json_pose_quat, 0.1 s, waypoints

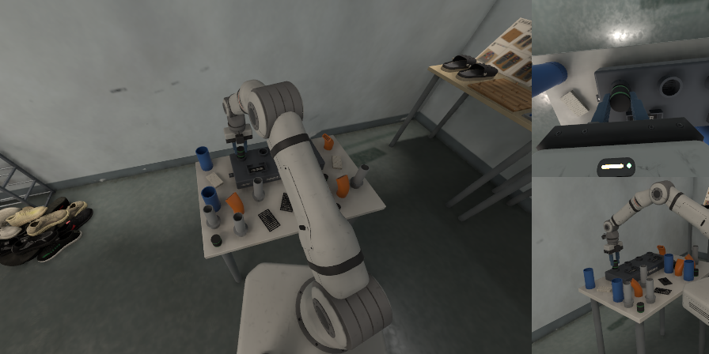R 651 309 106, 0 -1 -100, 33 -94 1, 33. Base. Camera -1 155 753, 62 4 -79, 6 -100 0
{"arm": {"position": [0.651, 0.309, 0.106], "rotation": [0.003, 0.986, 0.166, 0.000], "gripper": 0.033}, "base": [0.000, 0.000, 0.000]}

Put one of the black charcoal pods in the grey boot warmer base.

{"arm": {"position": [0.650, 0.309, 0.096], "gripper": 0.024}, "base": [0.001, 0.000, 0.000]}
